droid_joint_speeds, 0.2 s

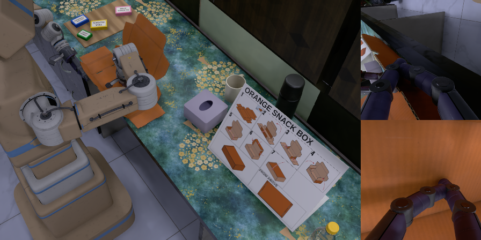R joints 92 13 -96 97 -62 -4 81, 397 -11 816, 9 38 -92, -5 93 37, 0, tips 0 24 137, 0 31 157. L joints 65 69 -93 132 -24 1 52, 277 127 824, 11 -82 -57, -1 57 -82, 0, tips 0 -21 139, 0 -27 157. Torso joints 411. Base. Camera -31 -1018 2006, 35 49 -80, 81 -58 0

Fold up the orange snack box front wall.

[0.00, -0.01, 0.00, -0.02, 0.00, 0.00, -0.01, 1.00, 0.000, -0.013, 0.014, 0.000, -0.002, 0.000, 0.72, -0.37, 0.24, 0.05, -0.95, -0.13, 0.89, 1.00, 0.000, 0.004, 0.004, 0.000, 0.030, -0.006, 0.000, 0.000, 0.000, 0.00]
